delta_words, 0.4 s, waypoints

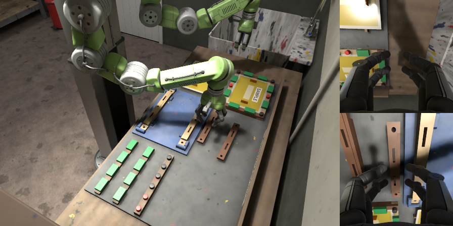R 167 748 680, -1 100 0, -89 -1 46, 36, tips 19 -26 146, 18 26 147, -18 26 146, -18 -26 147. L 366 662 1107, 0 100 0, 45 0 89, 24, tips 18 20 146, 18 -20 147, -18 -20 147, -18 20 147. Base. Camera 813, 0 72 69, 100 0 0

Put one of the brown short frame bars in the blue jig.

R right 9 down 28 near 5 tipright 1 close 1t500500500i500500500m500500500r500499500 L left 1 up 1 open 1t500500501i500500500m500500500r500500500 B500500500
